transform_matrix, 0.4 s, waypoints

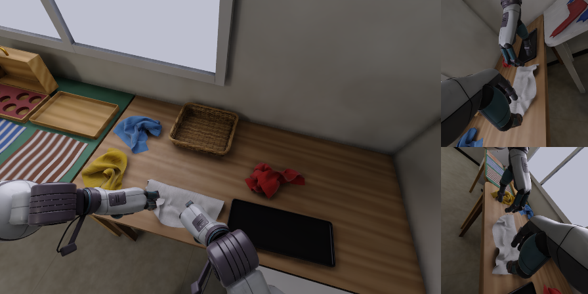R 599 -91 91, 23 2 -97, 34 94 10, 37, tips 21 29 153, 30 87 155, 6 87 155. L 555 101 94, 21 9 -97, -71 70 -9, 37, tips 21 -30 153, 30 -86 154, 6 -87 155. Base. Camera 440 -192 777, 54 22 -81, 46 -89 7
right matrix: -0.911 0.341 0.232 0.599 0.354 0.935 0.015 -0.091 -0.212 0.096 -0.973 0.091; gripper: 0.037; thumb: 0.021 0.029 0.153; index: 0.030 0.087 0.155; middle: 0.006 0.087 0.155
left matrix: -0.670 -0.711 0.215 0.555 -0.711 0.697 0.088 0.101 -0.212 -0.094 -0.973 0.094; gripper: 0.037; thumb: 0.021 -0.030 0.153; index: 0.030 -0.086 0.154; middle: 0.006 -0.087 0.155
base: 0.000 0.000 0.000

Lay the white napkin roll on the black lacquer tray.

right matrix: -0.851 0.525 0.001 0.618 0.525 0.851 0.002 -0.090 0.000 0.002 -1.000 0.104; gripper: 0.038; index: 0.030 0.086 0.155
left matrix: -0.542 -0.841 0.005 0.573 -0.841 0.542 0.006 0.105 -0.008 -0.001 -1.000 0.106; thumb: 0.021 -0.029 0.153; middle: 0.006 -0.087 0.154
